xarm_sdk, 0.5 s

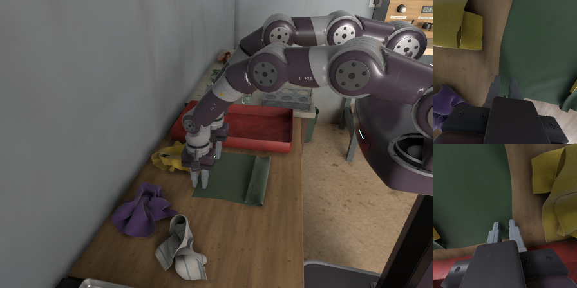R 565 -122 794, 1 0 -100, 100 3 1, 21. L 565 45 800, 1 -1 -100, -100 -4 -1, 21. Base. Camera 319 734 1419, 22 -81 -55, -97 -26 -2
right.set_servo_cartesian([565.2, -121.7, 793.9, 179.6, -0.2, 91.9])
right.set_gripper_position(189)
left.set_servo_cartesian([565.1, 44.8, 799.8, -179.4, -0.5, -87.9])
left.set_gripper_position(192)
base.move(0.0, 0.0, 0.0)

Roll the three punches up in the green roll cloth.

right.set_servo_cartesian([562.5, -121.2, 791.2, 179.5, -0.2, 91.9])
right.set_gripper_position(158)
left.set_servo_cartesian([565.1, 44.8, 800.0, -179.4, -0.5, -87.9])
base.move(0.1, 0.0, 0.0)
